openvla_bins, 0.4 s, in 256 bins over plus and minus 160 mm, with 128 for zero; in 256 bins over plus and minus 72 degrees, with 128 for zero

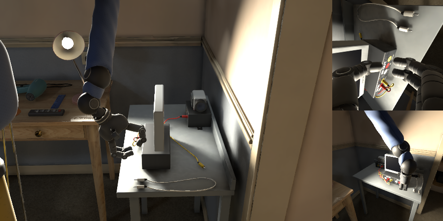R -116 146 1250, 56 65 52, -79 61 9, 23, tips 0 -24 159, 15 22 160, -15 22 160. Base. Camera 787, 0 -89 -46

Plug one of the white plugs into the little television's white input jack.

129 144 100 101 97 111 39 128 128 128 128 128 128 128 128 128 128 128 128
